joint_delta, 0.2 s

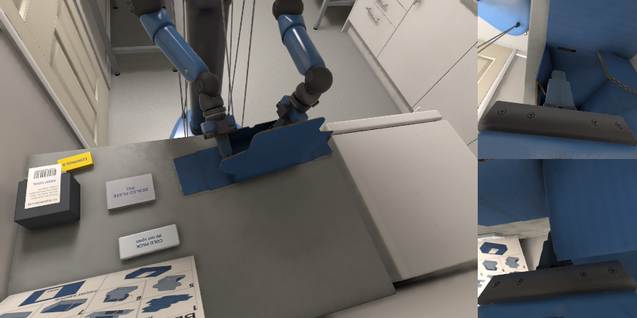R joints -23 -13 94 -30 -29 36, 501 -94 60, 83 9 -56, -11 99 0, 2. L joints -7 -1 95 21 -90 -78, 431 93 49, 3 -37 -93, 100 8 0, 0. Torso joints 839. Base. Camera 886 -272 756, -46 26 -85, 30 95 12

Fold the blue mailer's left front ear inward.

R503505484505498497498 L491494507502502509501 B500500500
